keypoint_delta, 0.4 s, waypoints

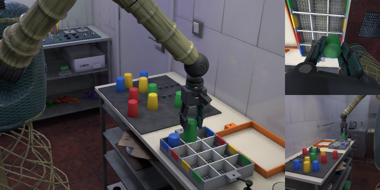R 190 653 1115, -1 100 0, -97 0 -25, 45. Base. Camera 841, 0 44 90, 100 -1 0

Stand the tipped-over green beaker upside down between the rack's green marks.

R542518399493501507510501488 B500500500
